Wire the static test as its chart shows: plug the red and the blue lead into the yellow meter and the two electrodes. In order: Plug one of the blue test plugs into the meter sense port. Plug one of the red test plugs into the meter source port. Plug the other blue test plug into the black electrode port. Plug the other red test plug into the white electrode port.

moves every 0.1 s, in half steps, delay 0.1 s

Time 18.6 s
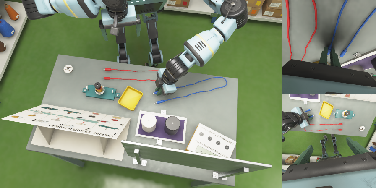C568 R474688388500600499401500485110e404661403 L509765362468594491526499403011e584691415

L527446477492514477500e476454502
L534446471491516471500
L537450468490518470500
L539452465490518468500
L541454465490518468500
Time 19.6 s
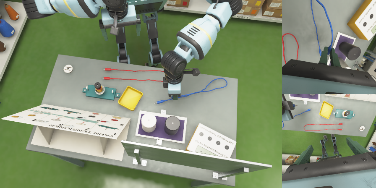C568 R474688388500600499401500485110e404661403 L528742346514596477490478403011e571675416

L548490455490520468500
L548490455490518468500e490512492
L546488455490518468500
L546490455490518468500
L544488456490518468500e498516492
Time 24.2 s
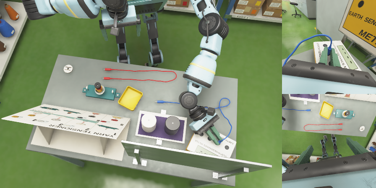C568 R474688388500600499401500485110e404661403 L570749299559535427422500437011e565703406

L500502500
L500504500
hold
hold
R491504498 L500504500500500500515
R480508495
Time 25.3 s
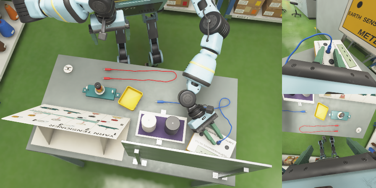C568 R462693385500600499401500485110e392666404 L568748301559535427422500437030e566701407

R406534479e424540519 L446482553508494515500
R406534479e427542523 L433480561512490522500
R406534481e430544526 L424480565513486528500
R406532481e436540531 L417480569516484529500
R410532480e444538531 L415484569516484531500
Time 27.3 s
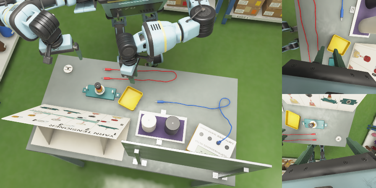C568 R416709375500600499401500485110e359686417 L480745372504599484473486405030e550692406

L420532558514486531500
L422536557516488529500
L423538555516488529500
L432536548513488528500
L446530541510490522500
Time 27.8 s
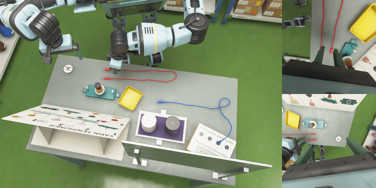C568 R416709375500600499401500485110e359686417 L458753388478598497488495401030e546702404

L462522528508494516500
L475514517505496511500
L489506507
hold
hold
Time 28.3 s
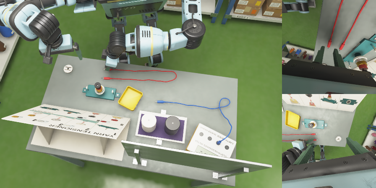C568 R416709375500600499401500485110e359685417 L449758395466594502494500400030e544709404

hold
L500500500
L500504500500500500490
L500512500
L500522502500498500500
L500530502
L500532500
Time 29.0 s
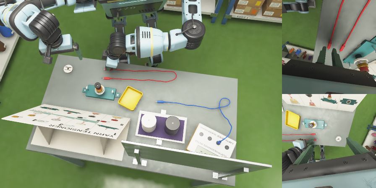C568 R416709375500600499401500485110e359685417 L449760395466594502495500400020e544711404

L500528500
L500520500
L500514500
hold
L500502500
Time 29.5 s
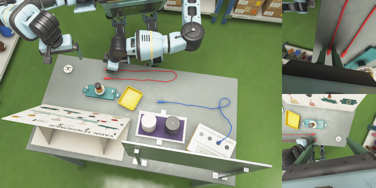C568 R416709375500600499401500485110e359685417 L449767395466594501495500400020e544714404

L500502500500500498480
hold
L500502498500500500500
L500502498
hold
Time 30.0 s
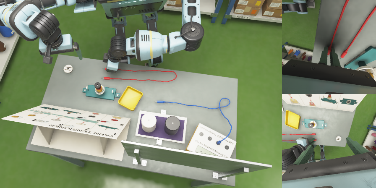C568 R416709375500600499401500485110e359685417 L449767395466594501495500400010e544714404

hold
hold
L500494500
L501486498
L508470492497502497500
L517456485494504491500
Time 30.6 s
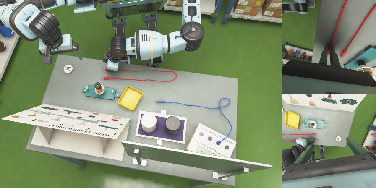C568 R416709375500600499401500485110e359686417 L449766395466594501495500400010e544714404

L533448475492508485500
L547448465489514480500
L557450456483516475500
L562450453480516472500
L564452453480518472500
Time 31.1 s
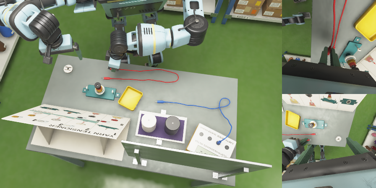C568 R416709375500600499401500485110e359685417 L459753387480598494485491401010e546702404

L568454450482518471500
L570462445482518471500e513450511
L572472442480518472500e517460510
L576480441480518472500e521470509
L581486438480516472500
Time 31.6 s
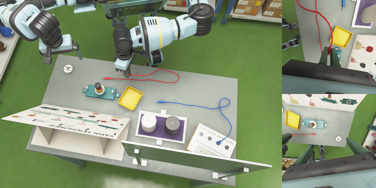C568 R416709375500600499401500485110e359686417 L477742373503598478465481408010e550689406

L583488435480518472500
L583490435482518471500
L581490436480518472500
L581490436480518472500
L581490436480518472500
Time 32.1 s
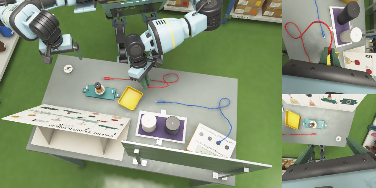C568 R416709375500600499401500485110e359686417 L499739356522589459445477419010e557685409

L579490436480518472500
L579492436480518472500
L579494436480518472500
L579496436480518472500
L579498436481518474500
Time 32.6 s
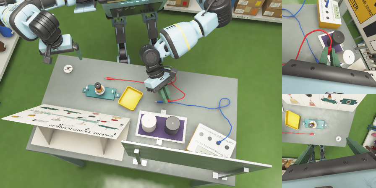C568 R416709375500600499401500485110e359686417 L520736339535572440427480434010e566683411

L579498436481518474500
L577498439482518471500
L577498439482518471500e524506506
L573500440481518474500
L564506444482516478500
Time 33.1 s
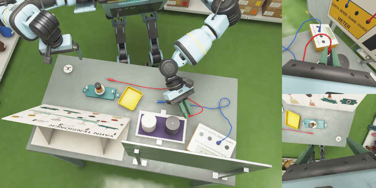C568 R416709375500600499401500485110e359686417 L541736321540551423414491450010e574685413

L554516451487512481500
L538524463490508486500
L523526476494506491500
L511524485
L502516491
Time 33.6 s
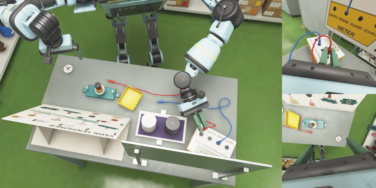C568 R416709375500600499401500485110e359686417 L554740310538535414409500459010e577691412

hold
L500502500
hold
hold
L500502500
L498506499
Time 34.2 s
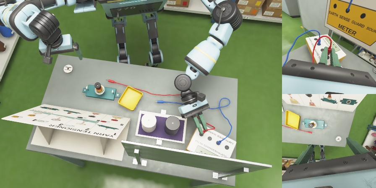C568 R416709375500600499401500485110e359686417 L554742308538535414409500460010e577693412

L498508499
hold
L500504500
L500502500
hold
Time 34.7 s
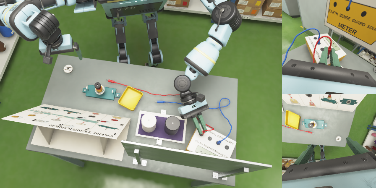C568 R416709375500600499401500485110e359686417 L554744308538535414409500460010e576694411

hold
L502502500
L502506500
L500510500
L500510500
L500514500
L500522500
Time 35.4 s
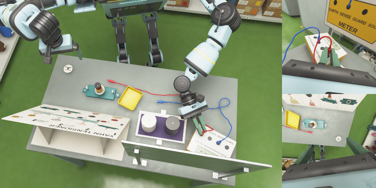C568 R416709375500600499401500485110e359686417 L554745308538535414409500460010e576695411

L500528500
L502530500
L500532500
L500536500
hold
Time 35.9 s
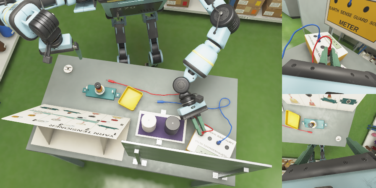C568 R416709376500600499401500485110e359686417 L554748308538533414409499459010e576698410

L502526500
L502512500506502500500
L502498500
L502496500
hold
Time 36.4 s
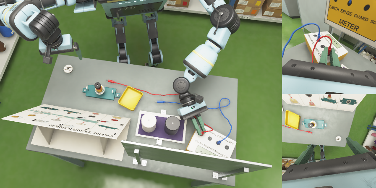C568 R416709375500600499401500485110e359686417 L554748308538533414408500460010e576697411

L502498500
L500502500
hold
hold
hold
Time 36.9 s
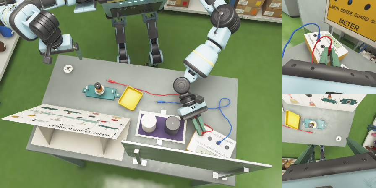C568 R416709375500600499401500485110e359686417 L554748308538534414408500460010e576697411

L502502500500500500516
hold
L500502500
hold
L499500502
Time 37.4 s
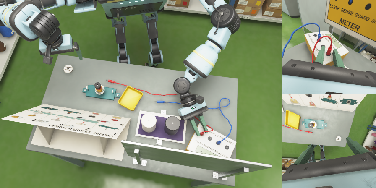C568 R416709375500600499401500485110e359686417 L554748308538534414408500460026e576697411

L497498505
L497496511500500500504
L491492521500498502500
L485488531
L480484536504496507500
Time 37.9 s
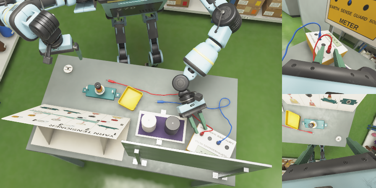C568 R416709375500600499401500485110e359686417 L552747311538535414409499459030e577696411

L479480538509492512500e502470508
L476480537513488517500e498470507
L476482535516484523500e498474507
L475482533517482527500
L474482534517482527500
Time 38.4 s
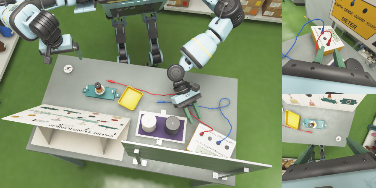C568 R416709375500600499401500485110e359686417 L546742322540549422414491450030e578689413

L474484534517482527500
L475488531519482526500
L476496527520482528500
L475502523520482528500
L474506521517482527500
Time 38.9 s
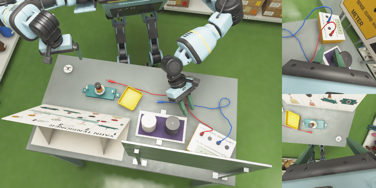C568 R416709375500600499401500485110e359686417 L539739330536571439427480434030e577686414

L474508521517482527500
L474508521517482527500
L474508519517484527500
L474508521519484526500
L474506521520482528500
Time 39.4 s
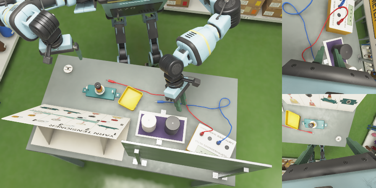C568 R416709375500600499401500485110e359686417 L533742336524587457444476420030e575688412

L474506519518482529500
L474506519517482527500
L472506522517482527500
L472506520517482527500
L474512519519482526500
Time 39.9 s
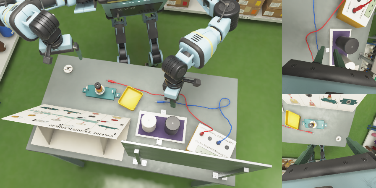C568 R416709375500600499401500485110e359686417 L525743341506597475464479409030e575691411

L474516521520482528500
L472524522518484529500
L474530521517484527500
L474536521517482527500
L474538519517482527500
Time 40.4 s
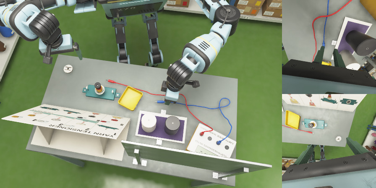C568 R416709375500600499401500485110e359686417 L518749347484598492484489402030e576698410

L476536519517484525500
L481530515514488521500
L486520512508492515500
L492512508506494509500
L497504503
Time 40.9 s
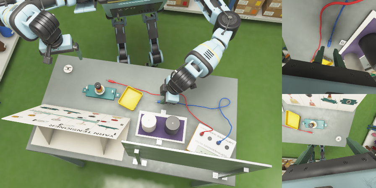C568 R416709375500600499401500485110e359686417 L513757351467594500496499400030e580707411

hold
hold
L498510500500500500490
L496522501
L496532501500498500500e500508500
L496536501
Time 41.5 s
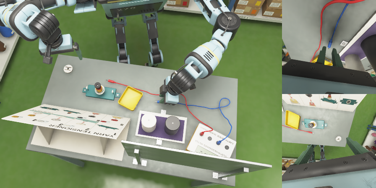C568 R416709375500600499401500485110e359686417 L513759351466594501497501400020e580709411

L499534502
L499528502
L500518500
L500512500
hold
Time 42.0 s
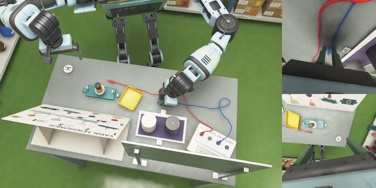C568 R416709375500600499401500485110e359686417 L512767352466594501498500400020e580712411

hold
L500508500500498500480
hold
hold
hold
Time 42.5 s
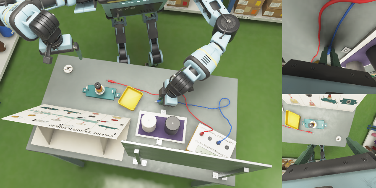C568 R416709375500600499401500485110e359686417 L512767352465594500499500400011e580712411

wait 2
L500500500
L500488498500502498500
L501466496499504494500
L502444493496504491500
L504430491492508484500
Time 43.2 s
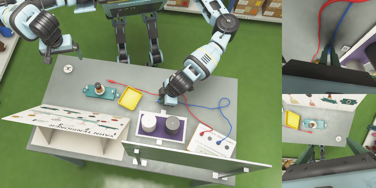C568 R416709375500600499401500485110e359686417 L512764351467594500498500400011e579710411

L507422486490512476500
L508418483486514470500
L510418481486514469500
L509424479485514467500
L509432479483516467500
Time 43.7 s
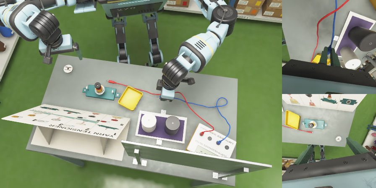C568 R416709375500600499401500485110e359686417 L514743348488599492486491401011e572695409

L509446477483516467500
L511462477486514469500
L511478477486514469500
L508486475483516467500e468474502
L508488475483516467500
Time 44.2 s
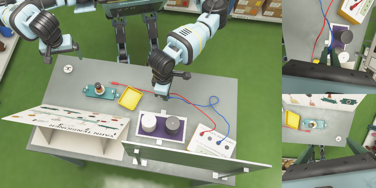C568 R416709375500600499401500485110e359686417 L516730342515596478469483406011e561685409

L508488475484516469500
L508488475486516469500
L508490473485516467500
L508490473483514467500
L508492475484514469500
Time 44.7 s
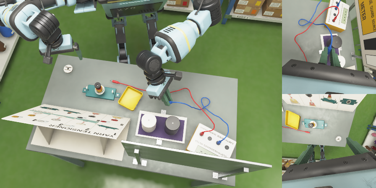C568 R416709375500600499401500485110e359686417 L519728335538584460450483415011e554681410

L506494476486516469500
L506496476486516469500
L504496474483516467500
L504498474483516467500
L504498476486516469500
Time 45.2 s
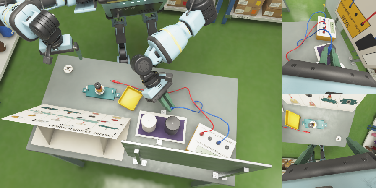C568 R416709375500600499401500485110e359686417 L520726328553562443435488425011e548680409

L504498476486516469500
L504504476487514472500
L505514478488510478500
L508522482492508484500
L509528485495506489500
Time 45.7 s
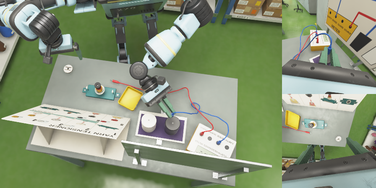C568 R416709375500600499401500485110e359686417 L521727321559539429424498435011e544682409

L508524490
L504516493
L501508498
hold
hold
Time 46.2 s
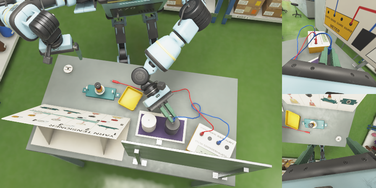C568 R416709375500600499401500485110e359686417 L523732319559535427422500437011e544685407

hold
L501508498
L501516498
L500518498
L500514498
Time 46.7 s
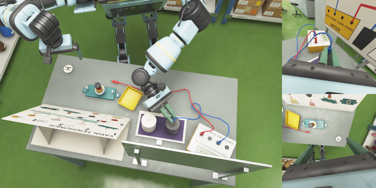C568 R416709375500600499401500485110e359686417 L523734318559535427422500437011e544686407

hold
hold
hold
L500502502
L500506502
L500510500
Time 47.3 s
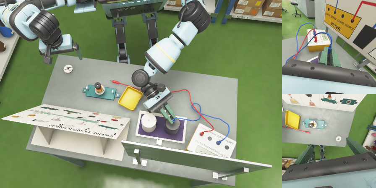C568 R416709375500600499401500485110e359686417 L523736318559535427422500437011e543687407

L500512500
L500514500
L500520500
L500526500e507524494
L500528500e508530492
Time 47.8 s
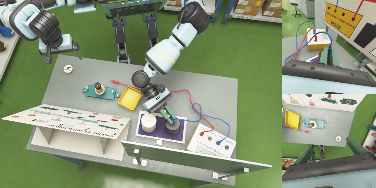C568 R416709375500600499401500485110e359686417 L523738318559534427422500437011e543689406

L500532500502500501500
L500534500
L500528500
L500526500
L500512500
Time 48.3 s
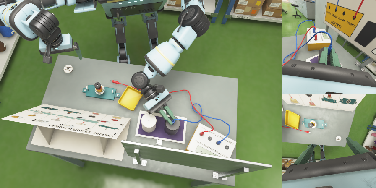C568 R416709376500600499401500485110e359686417 L523740318560532426422499437011e544693405

L500500500
L500496500
hold
L500500500
L500502500
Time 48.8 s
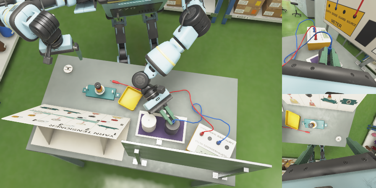C568 R416709375500600499401500485110e359686417 L523740318559535427422500437011e544692406

hold
hold
hold
L500504500500500500515
hold
hold
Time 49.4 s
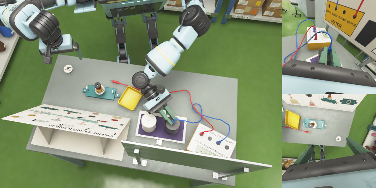C568 R416709375500600499401500485110e359686417 L523740318559534427422500437012e544692406

hold
L499498502
L497496505
L492494510500500500504
L484492519502500501500
L474488529503500503500
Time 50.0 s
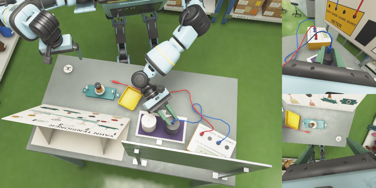C568 R416709375500600499401500485110e359686417 L522740319559534427422500437030e544691406

L466484538506496507500
L460484543510494514500
L454486547514492521500
L455488549517490527500
L452490547520490530500
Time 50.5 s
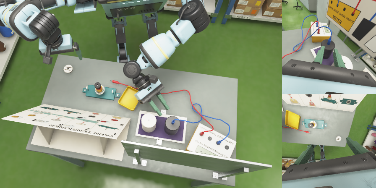C568 R416709375500600499401500485110e359686417 L513736330557545432425497435030e543686407

L450492546520490530500
L450498546522488529500
L452506545522488529500
L455512541520490530500
L455516541521490532500
